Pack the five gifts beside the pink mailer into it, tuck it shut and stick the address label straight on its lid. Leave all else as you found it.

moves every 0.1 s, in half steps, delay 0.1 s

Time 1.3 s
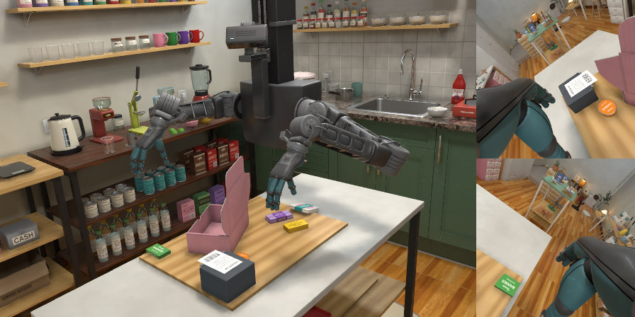C518 R417617602500600500430500428096t515488623i521606624m504606625r487607622e412596704 L522631550501600500569499573096t515512623i521394624m504394625r487393622e617620593

hold
R500498500 L500498500
R500490500e500492500 L500490500e500492500
R500480500e500480500 L500482500e500480500
R500472500e500470500 L500472500e500470500
R500466500e500464500 L500464500e500464500
R500456500e500458500 L500454500e499458498
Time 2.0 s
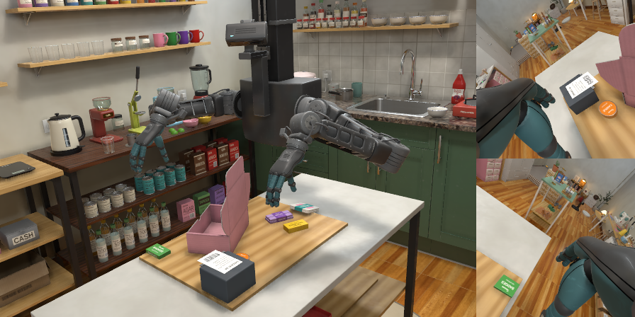C518 R417613602500600500430500428096t515488623i521606624m504606625r487607622e412592704 L522628550501600500569499573096t515512623i521394624m504394625r487393622e617616593

R500446500e502452499 L500446500e498454497
R500450500e502454499 L500452500e499456498
R500454500e500456500 L500454500e499458498
R500462500e500460500 L500462500e500460500
R500462500e500462500 L500462500e500462500
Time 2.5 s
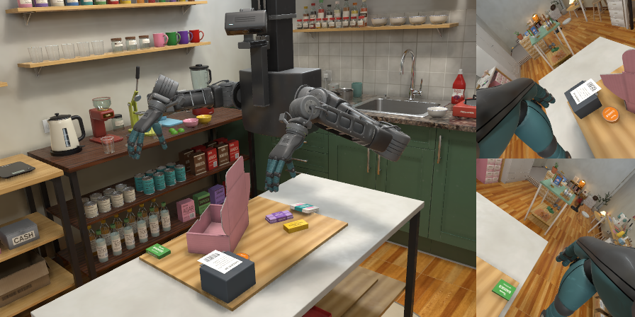C518 R417601602500600500430500428096t515488623i521606624m504606625r487607622e413581704 L522616550501600500569499573096t515512623i521394624m504394625r487393622e616606593

R499464498e500464500 L500464500e501462502
R500460500e500460500 L500460500e500460500
R500458500e500458500 L500458500e500460500
R500458500e500458500 L499458498e500460500
R500460500e500460500 L500460500e500458500
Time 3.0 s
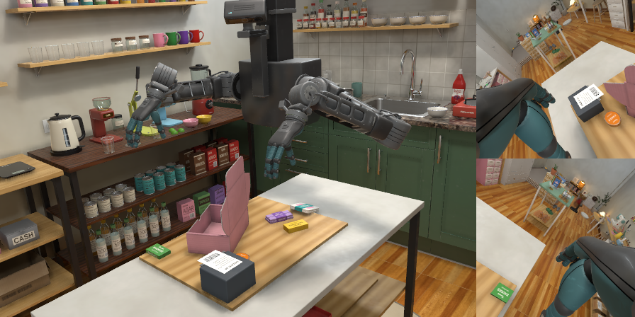C518 R417591602500600500430500428096t515488623i521606624m504606625r487607622e413571704 L522606550501600500569499573096t515512623i521394624m504394625r487393622e616596593

R500460500e500460500 L500460500e500458500
R500460500e500460500 L500460500e500460500
R500458500e500458500 L500458500e500460500
R500460500e500460500 L500460500e500460500
R500460500e500460500 L500460500e500460500
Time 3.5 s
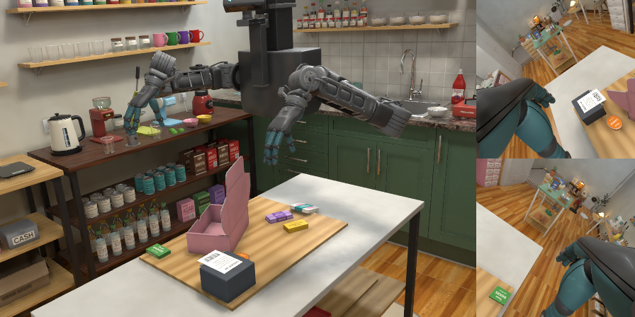C518 R417581602500600500430500428096t515488623i521606624m504606625r487607622e413561704 L522595550501600500569499573096t515512623i521394624m504394625r487393622e616585593

R500460500e500460500 L500460500e500458500
R500460500e500458500 L500460500e501458502
R500458500e500456500 L500458500e501456502
R500452500e500454500 L500452500e500454500
R500452500e500454500 L500452500e500454500
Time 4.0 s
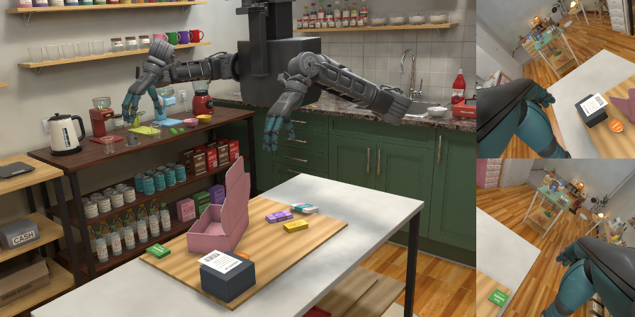C518 R417571602500600500430500428096t515488623i521606624m504606625r487607622e413550704 L522585550501600500569499573096t515512623i521394624m504394625r487393622e616575593

R500452500e500454500 L500452500e500454500
R500456500e500454500 L500456500e500454500
R500456500e500454500 L500456500e500454500
R500456500e500456500 L500456500e500456500
R500456500e500456500 L500456500e500456500
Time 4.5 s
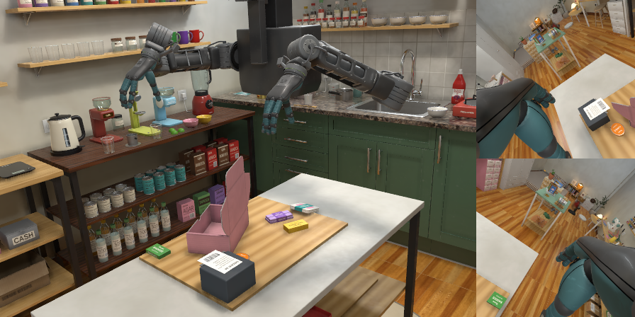C518 R417559602500600500430500428096t515488623i521606624m504606625r487607622e413539704 L522573550501600500569499573096t515512623i521394624m504394625r487393622e616563593

R500458500e500458500 L500458500e500456500
R500464500e498460501 L500464500e501458502
R500472500e500464503 L500472500e504462505
R500482500 L500480500e502474503
R500490500
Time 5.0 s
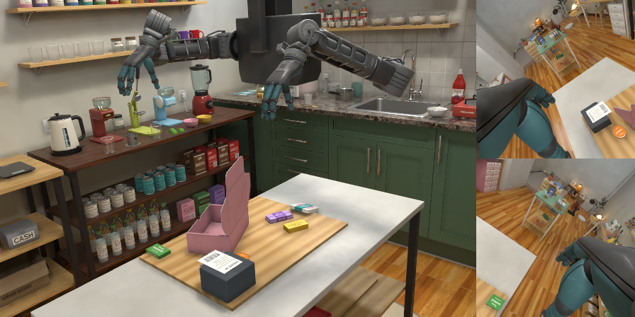C518 R417549602500600500430500428096t515488623i521606624m504606625r487607622e412529704 L522564550501600500569499573096t515512623i521394624m504394625r487393622e617553593

hold
hold
hold
hold
hold
R502500499499500498500
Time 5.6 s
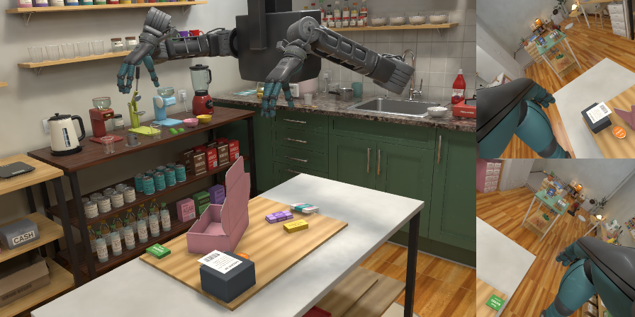C518 R417548602500600500430500428096t515488623i521606624m504606625r487607622e412527704 L522563550501600500569499573096t515512623i521394624m504394625r487393622e617551594

R508504497498500494500
R515508494496498488500
R526512491493498480500
R538516487490498473500e498514504
R550520483487498465500e498516504
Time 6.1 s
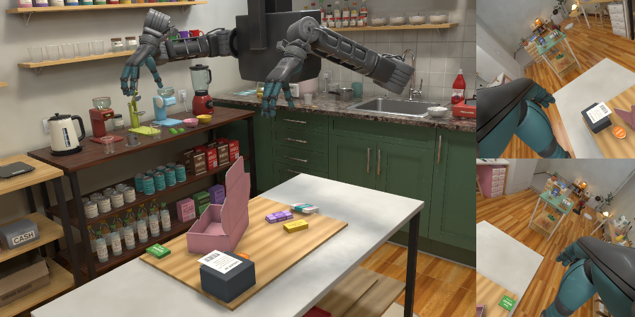C518 R421550600510599497431505427096t515488623i521606624m504606625r487607622e412529704 L522562550501600500569499573096t515512623i521394624m504394625r487393622e617551594

R559516482485500459500e498520507
R569514482484502447500e499534508
R576508481482502439500e499536508
R581500482482504431500e500540510
R583486484483508423500e499540513
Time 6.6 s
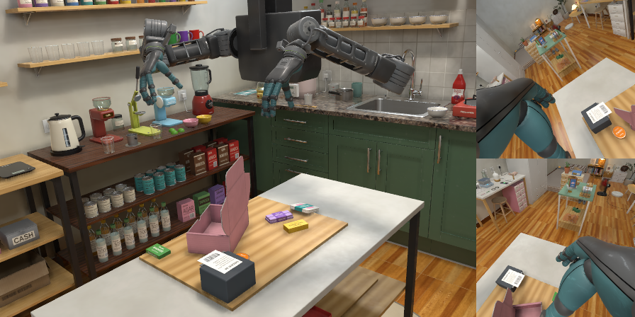C518 R439553595550585483437523426096t515488623i521606624m504606625r487607622e412536706 L522562550501600500569499573096t515512623i521394624m504394625r487393622e617551594

R582472487484510415500e502548513
R572458489486514406500e501550519
R558442492490516398500e504552519
R539430496492518392500e505554524
R519420499497520385500e508558524
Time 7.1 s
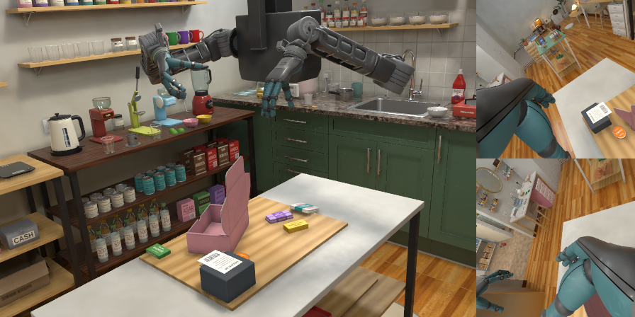C518 R459541591592522468461557428096t515488623i521606624m504606625r487607622e412547709 L522562550501600500569499573096t515512623i521394624m504394625r487393622e617551593

R491414502501520380500e510558527
R462410503502520374500e511558529
R436410507502522372500e514556532
R410420512503522369500e515554534
R391432518501520370500e517550533
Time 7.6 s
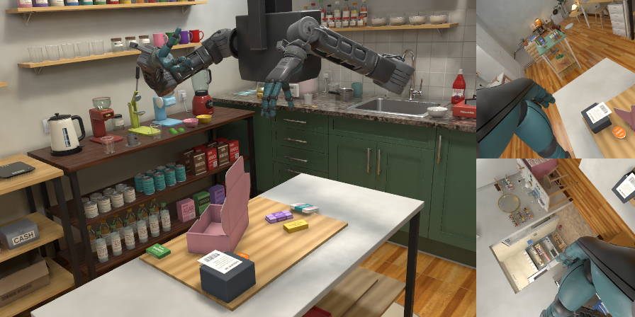C518 R450515591558434451520569431096t515488623i521606624m504606625r487607622e415561716 L522562550501600500569499573096t515512623i521394624m504394625r487393622e617551593

R377458521503520373500e517548533
R370486526506520376500e518546531
R370518529510518378500
R375550530514516378500
R388580533517516381500
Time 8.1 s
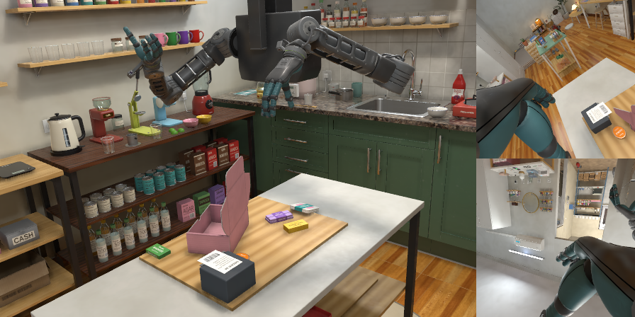C518 R415510597463426444562524426096t515488623i521606624m504606625r487607622e419572725 L522562550501600500569499573096t515512623i521394624m504394625r487393622e617551594

R406604534519516384500e522538533
R430624539521514387500e524538532
R455636543526512391500e522534533
R478642548528510397500e521530535
R504640552530508403500e521526532
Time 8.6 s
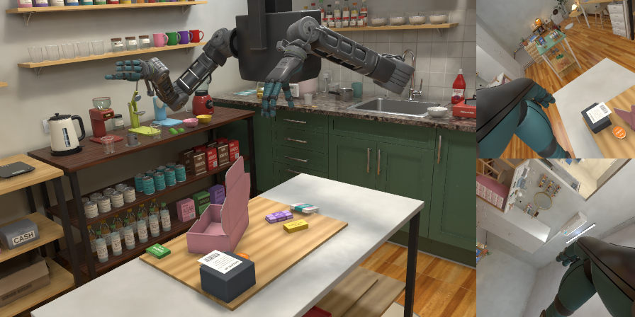C518 R395542607416503445553479418096t515488623i521606624m504606625r487607622e423581733 L522562550501600500569499573096t515512623i521394624m504394625r487393622e617551594

R526634555531508407500
R542624561534506415500
R555610564535506422500e519518529
R564596567535504429500e519518526
R570584568534502435500e518518524
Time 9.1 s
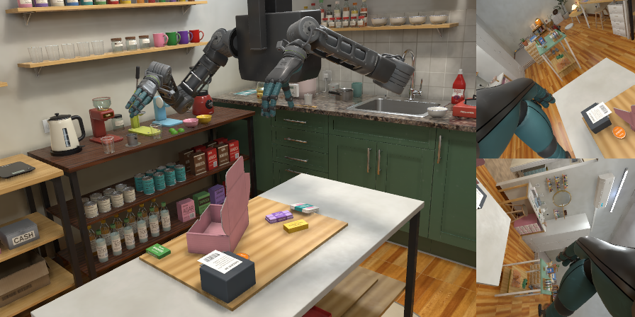C518 R405576623443573462528473408096t515488623i521606624m504606625r487607622e428586742 L522562550501600500569499573096t515512623i521394624m504394625r487393622e617551594

R569570566533500443500e513512525
R566556566530500450500e514510522
R562542561529498459500e511508519
R556534558527498463500e509508516 L500500500
R548524552525498469500e508506514
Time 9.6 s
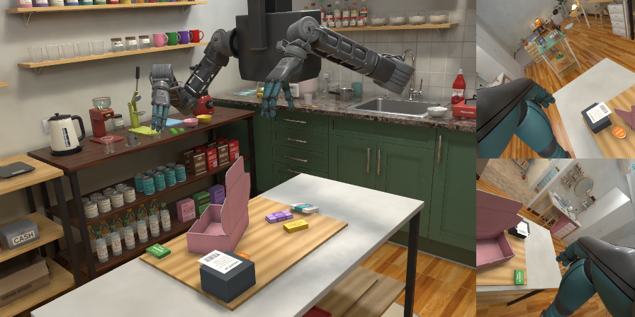C518 R423592640481597485519489403096t515488623i521606624m504606625r487607622e432590748 L522562550501600500569499573096t515512623i521394624m504394625r487393622e617551594

R539518543519498476500e508504511
R532512533514498482500e506504508
R523510525512498486500e505502506
R515506517508498491500e502502503
hold
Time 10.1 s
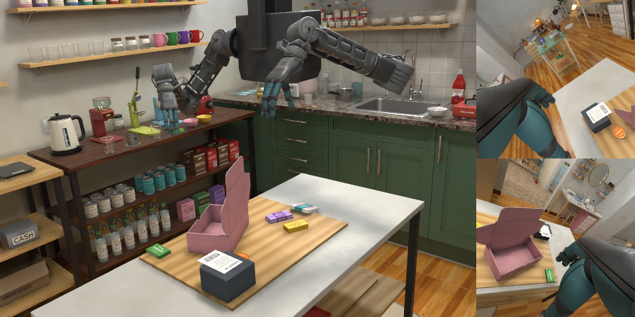C518 R432596650499600499520500402096t515488623i521606624m504606625r487607622e434591751 L522562550501600500569499573096t515512623i521394624m504394625r487393622e617551593

R501500502
hold
hold
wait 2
B501500503
B502500508
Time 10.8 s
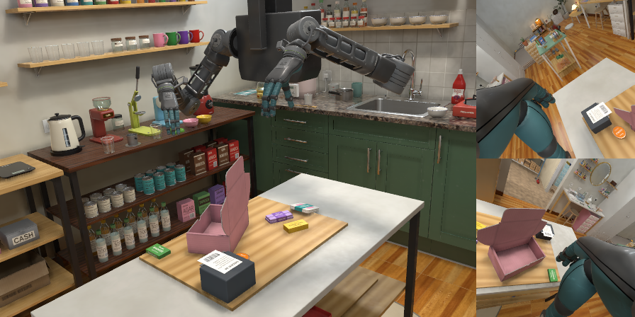C518 R433596651500600500520500402096t515488623i521606624m504606625r487607622e434591751 L522562550501600500569499573096t515512623i521394624m504394625r487393622e617551593

B504500514
B505500519
B507500524
B509500529
B511499534
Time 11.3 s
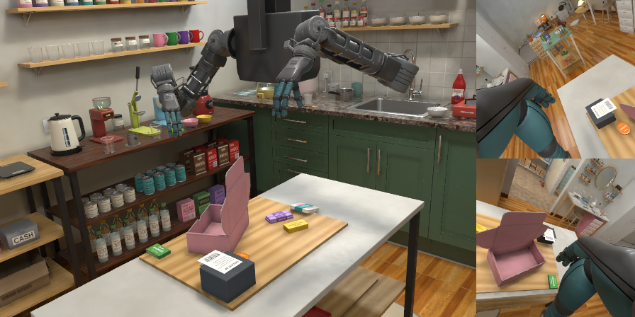C518 R435596643500600500526500403096t515488623i521606624m504606625r487607622e431591745 L530562547501600500564499577096t515512623i521394624m504394625r487393622e621551596

B513499539
B516498544
B518498549
B521497554
B523495558
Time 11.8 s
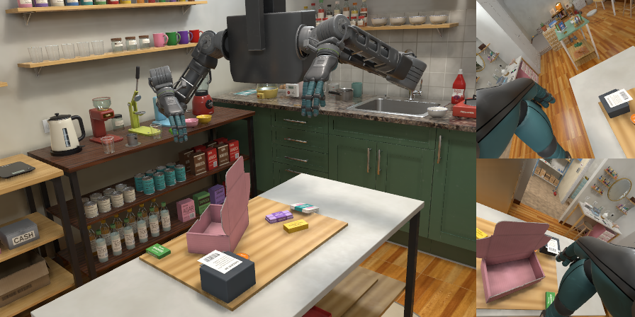C518 R440596623500600500540500408096t515488623i521606624m504606625r487607622e421591724 L548562543501600501552499585096t515512623i521394624m504394625r487393622e631551605

B526493562
B528492566
B531490570
B534487573
B537484576
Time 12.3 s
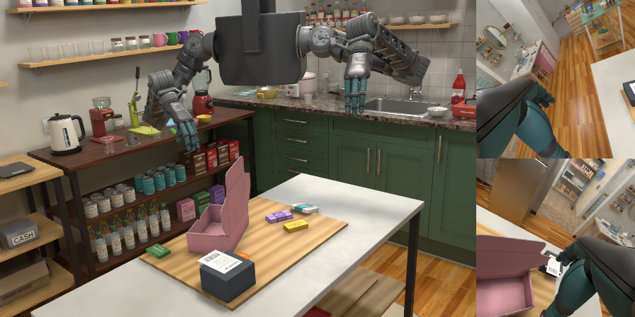C518 R450596595500600500560500420096t515488623i521606624m504606625r487607622e410591690 L574562541500600501531499595096t515512623i521394624m504394625r487393622e640551620

B539480579
B540477583
B541473585
B542469587
B542465589
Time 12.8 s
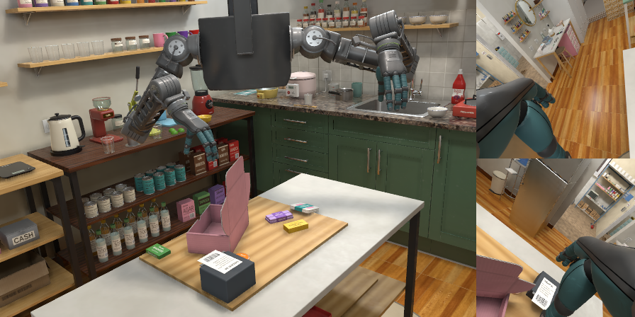C518 R464596563500600500580500440096t515488623i521606624m504606625r487607622e399591644 L598562546500600501503499600096t515512623i521394624m504394625r487393622e640551640

B541461590
B540456592
B538453593
B536450594
B533447594
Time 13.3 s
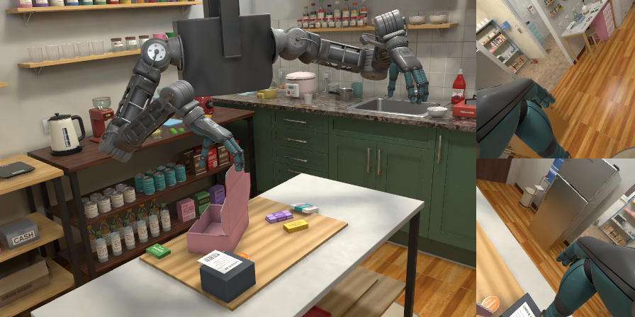C518 R480596535500600500595500468096t515488623i521606624m504606625r487607622e394591592 L612562562500600501472499596096t515512623i521394624m504394625r487393622e625551663

B529444594
B525443593
B522443593
B518443592
B513443592
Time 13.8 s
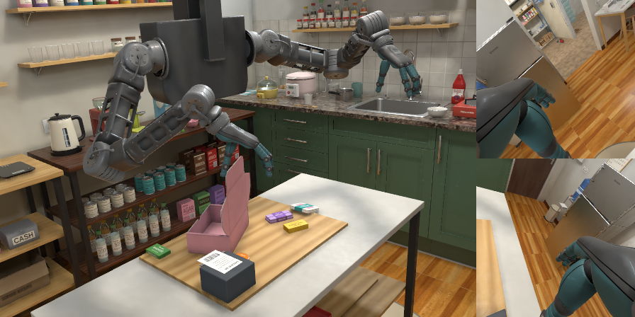C518 R497596518500600500600500500096t515488623i521606624m504606625r487607622e398591543 L614562586500600501442499582096t515512623i521394624m504394625r487393622e593551686

B508444590
B505446588
B502449586
B499452584
B496455581
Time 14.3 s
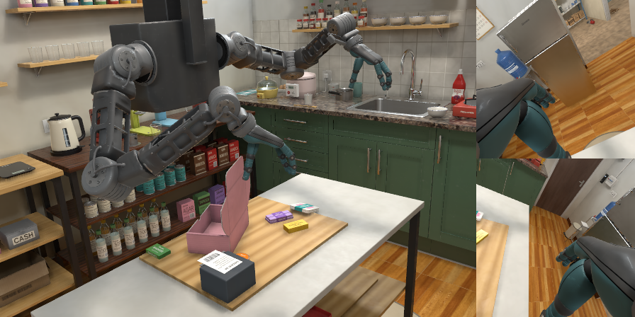C518 R510596514500600500595500531096t515488623i521606624m504606625r487607622e409591507 L601562615500600500420499560096t515512623i521394624m504394625r487393622e551551703

B494458578
B492462575
B491466572
B490470568
B490473564
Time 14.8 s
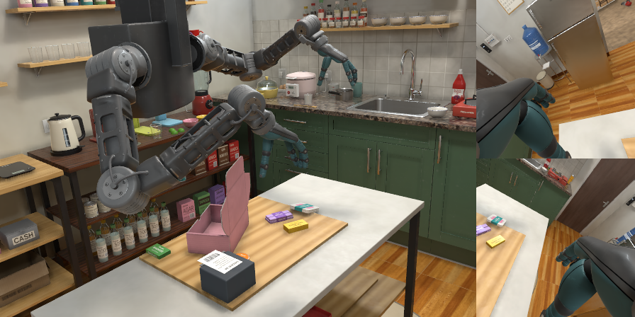C518 R519596522500600500584500555096t515488623i521606624m504606625r487607622e424591487 L580562642499600500407499537096t515512623i521394624m504394625r487393622e508551713

B490476560
B490480556
B490483552
B491485547
B492487542
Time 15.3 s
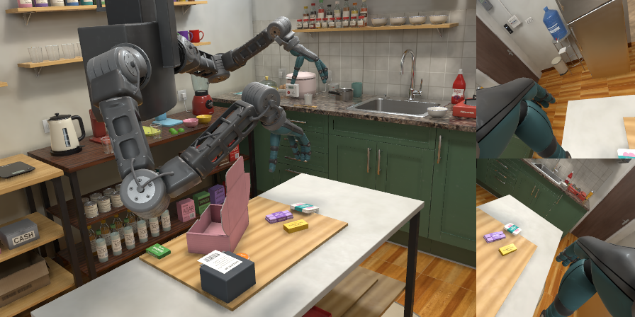C518 R524596533500600500571500570096t515488623i521606624m504606625r487607622e438591479 L559562663499600500402499517096t515512623i521394624m504394625r487393622e473551718

B493490537
B494492533
B495494527
B496495522
B497496516
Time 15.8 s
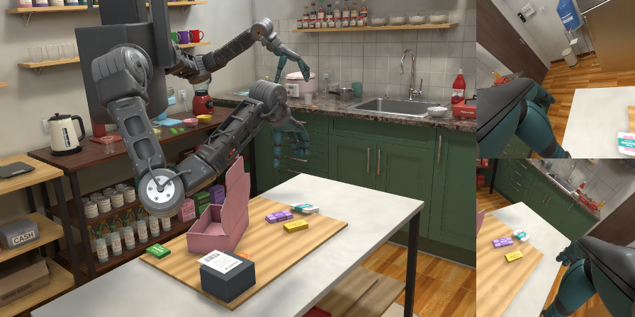C518 R526596542500600500562500578096t515488623i521606624m504606625r487607622e448591478 L546562675499600500400499506096t515512623i521394624m504394625r487393622e452551719

B498497512
hold
hold
hold
R490520503501494502500t500506501i500494501m500493500r500493500 L497520490500506500500t500494501i500506501m500507500r500507500
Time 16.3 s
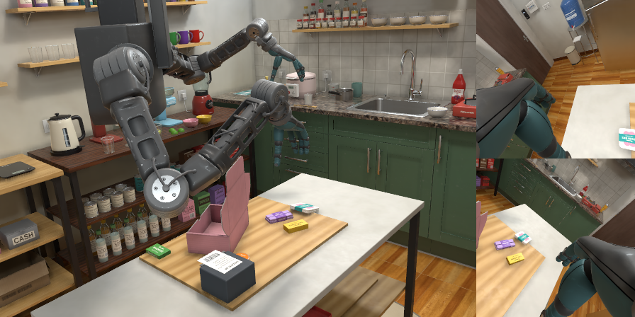C518 R526596544500600500560500580096t515488623i521606624m504606625r487607622e450591478 L542562678499600500400499503096t515512623i521394624m504394625r487393622e446551720

R475544506501488502500t500512501i500488501m500488500r500488500 L492546479500514500500t500489501i500512501m500512500r500512500
R457572509501482504500i500487501m500488500r500488500 L485574463500524500500t500489501i500514501m500512500r500512500
R448586511501478504500t500506500i500495500m500495500r500495500 L484590455500530500500t500487500i500512500m500512500r500512500
R445596513502474506500t500504500i500497500m500495500r500496500 L485600449500534500500t500497500i500501500m500501500r500506500
R443598514502474506500t500508501i500497500m500498500 L483604450500534500500t500487501i500506501m500504500r500506500
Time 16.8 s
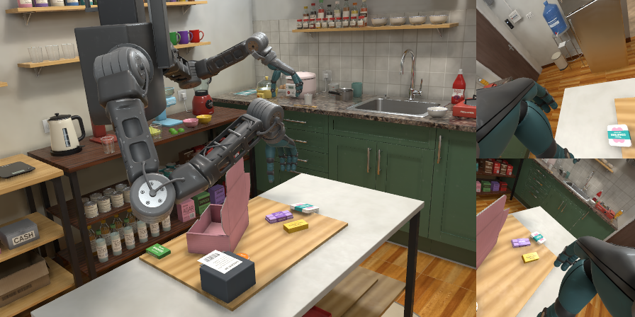C518 R518611546497600500549501587079t515500624i521593626m504594625r488595622e442593476 L540578670499600501402499520073t515498624i521411626m504409625r488408622e443556719

R442600516502474506500t500502500i500498500m500497500 L482604449499534498500t500497500i500501500m500501500r500504500
R441600514502474506500e454508502 L482604449499534498500t500485500i500508500m500506500
R442602513502472506500e459508505 L484604447500534500500t500501499i500500499
R443600514502472506500e468508507 L485604449500534500500t500496500i500501500m500503500
R443600514502472506500 L485604449500534500500t500505500i500499500
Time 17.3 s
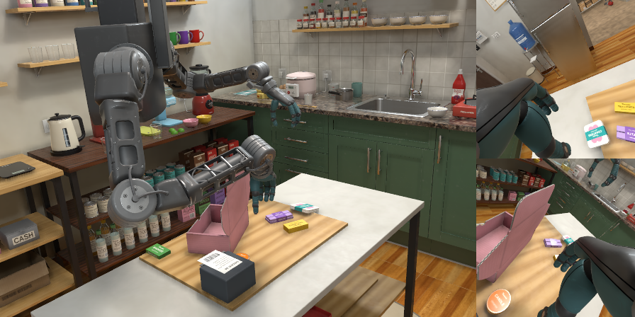C518 R503636549492600501527501596074t515502624i521591626m504591625r488592622e430594476 L535604657499600501413499548059t515488625i521415626m504413625r488413622e438565715

R442598516502474506500 L482604449500534500500t500503500m500501500
R443594514504476505500 L482602449500534500500
R449586512502478503500 L482602449499534498500
R462568508501482504500 L484604447499534498500
R475546506500486503500 L485604449500534500500
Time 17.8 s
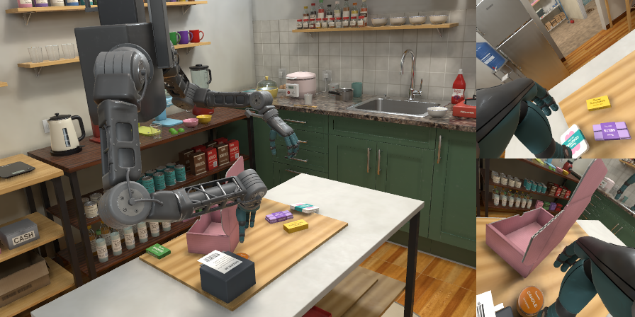C518 R489659552487599500505500600074t515502624i521591626m504591625r488592622e425596478 L531630644500600500431500572063t515492625i521414626m504414625r488413622e439575709

R488522504 L485602449500534500500
L483602450500532500500
L482598451499532498500
L484590455500530500500
L489568466502524499500
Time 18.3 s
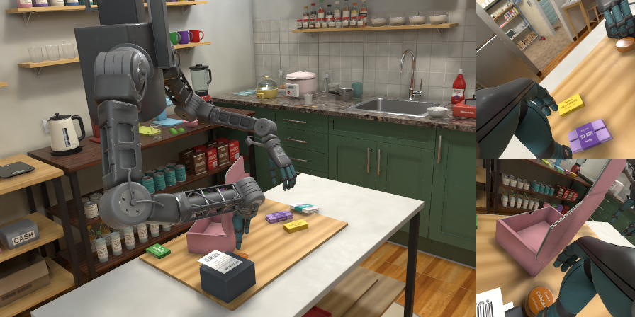C518 R486664553486599500501500600074t515502624i521591626m504591625r488592622e425597479 L526655632500600500455500589063t515492624i521414626m504414625r488413622e442586698

L493548478502516499500
L497524490
hold
hold
hold
hold
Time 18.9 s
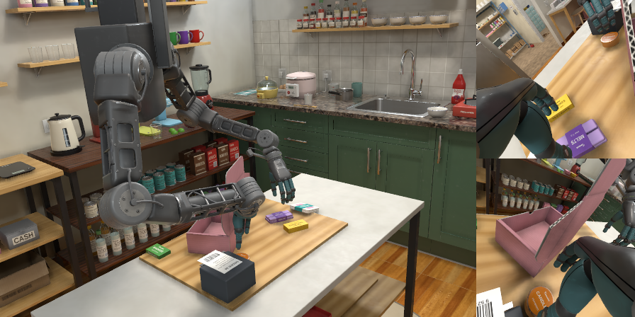C518 R486664553486599500501500600074t515502624i521591626m504591625r488592622e425597479 L525664627500600500463500593063t515492624i521414626m504414625r488413622e445590693

R504520499 L496520501
R507542500 L492542503500498500500
R506564498 L490564503500496500500
R502572499 L494570502
R499564498 L496562501500498500500
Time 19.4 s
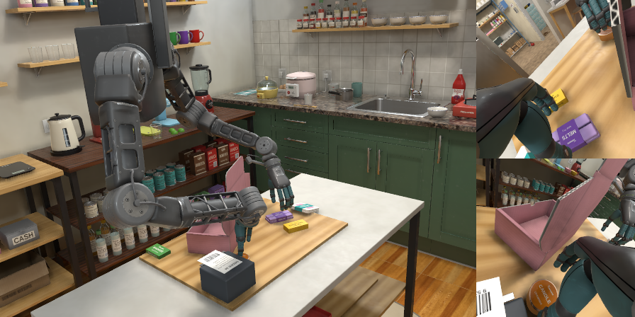C518 R487673553486599500501500600074t515502624i521591626m504591625r488592622e427598481 L524673628500600500462500592063t515492624i521414626m504414625r488413622e444591691

R498546501 L500546500
R498532501 L500532500
R497522500 L500524500
R497512500 L500514500
hold
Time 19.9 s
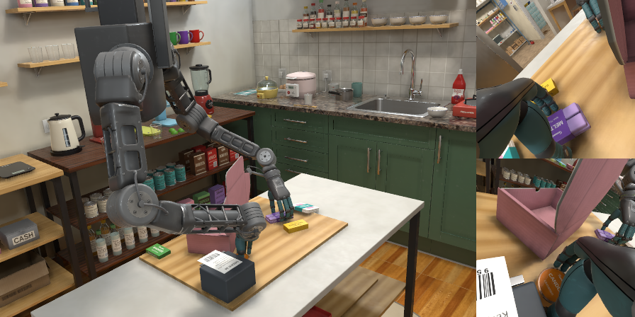C518 R487683553486599500501500600074t515502624i521591626m504591625r488592622e428600485 L523683628500600500461500592063t515492624i521414626m504414625r488413622e445595686

hold
R500500500
hold
L500502500
L500504500
L500506500
L500508500
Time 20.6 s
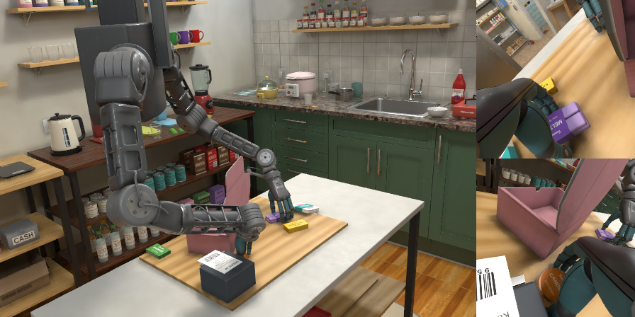C518 R487683553486599500501500600074t515502624i521591626m504591625r488592622e427600486 L523684628500600500461500592063t515492624i521414626m504414625r488413622e445595685

L500508500
L498500501
hold
hold
hold
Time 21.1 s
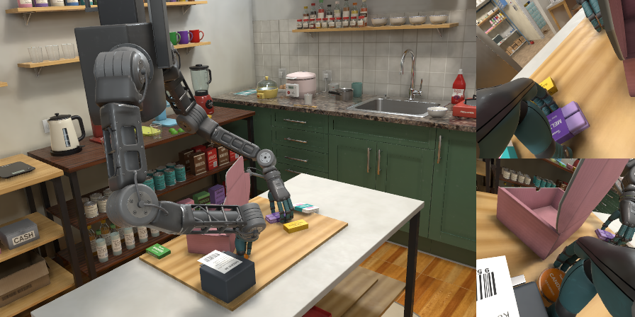C518 R487683553486599500501500600074t515502624i521591626m504591625r488592622e427600486 L523684628500600500461500592063t515492624i521414626m504414625r488413622e445595685

hold
hold
R500502500
R500504500
R500506500 Lm500499500
R500500500
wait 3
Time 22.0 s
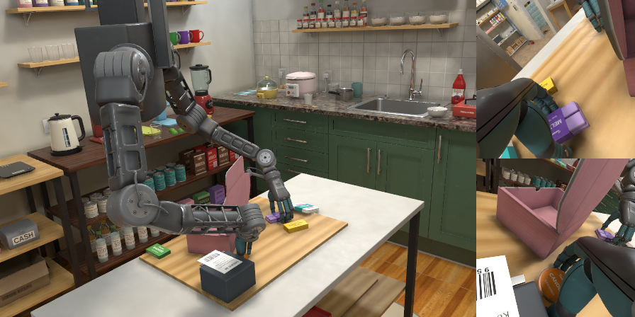C518 R487683553486599500501500600074t515502624i521591626m504591625r488592622e427600486 L523684628500600500461500592063t515492624i521414626m504414625r488413622e445595685

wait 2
R500500500t500506500i500496500m500495500r500495500 Lt500495500i500504500m500505500r500505500
R500498500 L500498500
Ri500496500m500495500r500495500 Lm500505500r500505500
Rt500505500i500496500m500495500r500495500 Lt500496500i500504500m500505500r500505500
Rt500505500i500496500m500495500r500495500 Lt500496500i500504500m500505500r500505500
Rt500505500i500496500m500495500r500495500 Lt500496500i500505500m500505500r500505500
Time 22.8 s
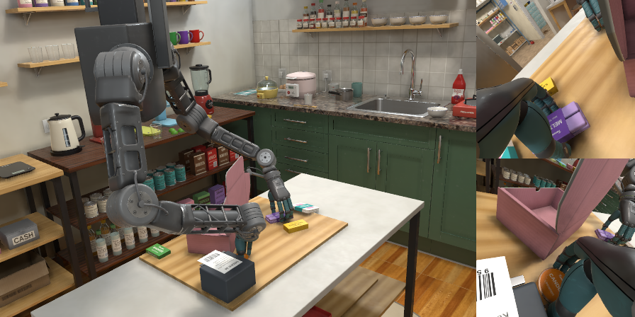C518 R487683553486599500501500600063t515508624i521586626m504586625r488586622e427600485 L523683628500600500461500592053t515487624i521418626m504419625r488419622e445595685

Rt500505500i500495500m500495500r500495500 Lt500496500i500505500m500505500r500505500
Rt500504500i500495500m500495500r500495500 Lt500496500i500506500m500505500r500505500
Rt500499500i500495500m500499500r500495500 Lt500501500i500506500m499500500r500505500
Rt500501500i500499500r500496500 Lt500499500i500501500m500501500r500501500
Rt500507500i500498500m500499500r500497500 Lt500494499i500502499m500501499
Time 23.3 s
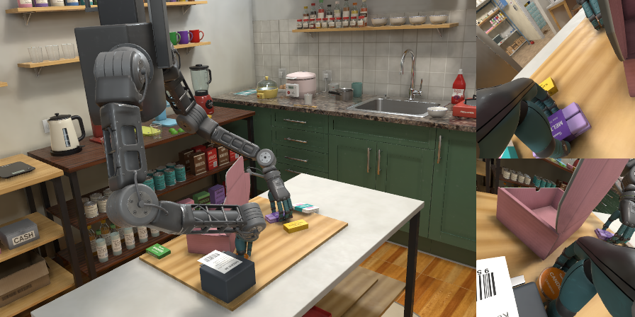C518 R487683553486599500501500600053t515512624i521580626m504580625r488579622e427600485 L523683628500600500461500592045t516485625i521425626m504425626r488426622e445595685

Rt500512499i500496499m500497499 Lt500488498i500503499m500503499r500501500
Rt501513499i500495499 Lt500486498i500506499m500503499
Rt501512499i500493499m500495499r500498500 Lm500504499
Li500507499
Lr500503499
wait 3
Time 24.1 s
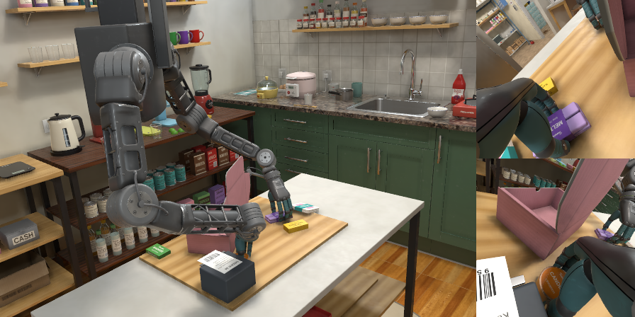C518 R487683553486599500501500600051t515514624i521580625m504580625r488574622e427600486 L523684628500600500461500592043t516483624i521426625m504425625r487427622e445595685

hold
L500476500
L500450500
L501424502
L500412503
L500408517500496500500
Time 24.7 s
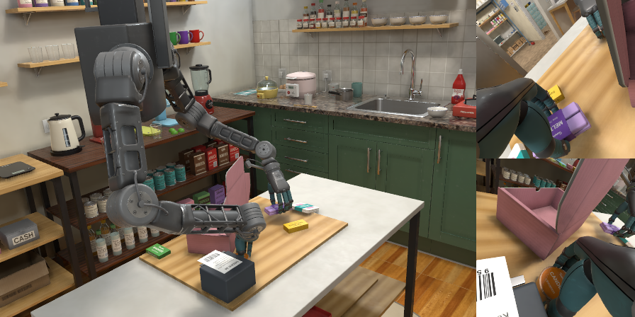C518 R487683553486599500501500600051t515514624i521580625m504580625r488574622e427600486 L523673628500600500461500592043t516483624i521426625m504425625r487427622e444593689

L498416538500492500500
L487444569498482501500
L471470589498476501500
L440492587498472501500
L414498569500470500500
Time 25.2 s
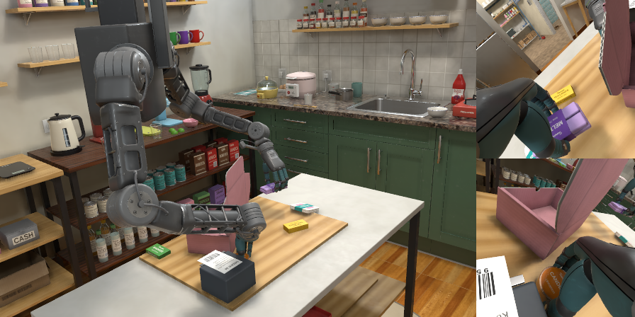C518 R487683553486599500501500600051t515514624i521580625m504580625r488574622e427600486 L520658642500600500449500586043t516483624i521426625m504425625r487427622e437583703

L394502548500472500500
L388502538500474500500e416432542
L388502530500472500500e419432532
L386502517501470502500e420440519
L391502484498470501500e395484483
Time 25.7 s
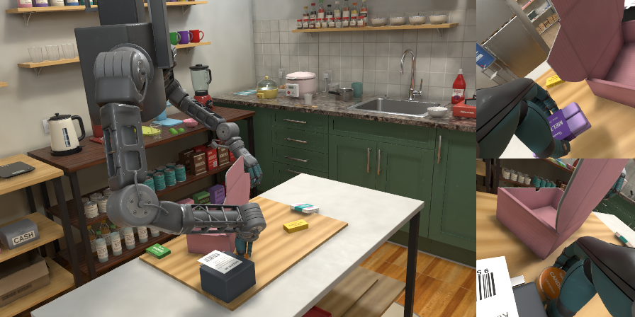C518 R487683553486599500501500600051t515514624i521580625m504580625r488574622e427600485 L493658653501600500430500571043t516483624i521426625m504425625r487427621e416566715

L403504450498466501500e360536432
L428506419501466502500e353576385
L454506400501470502500
L475504389500472500500
L479504384500474500500
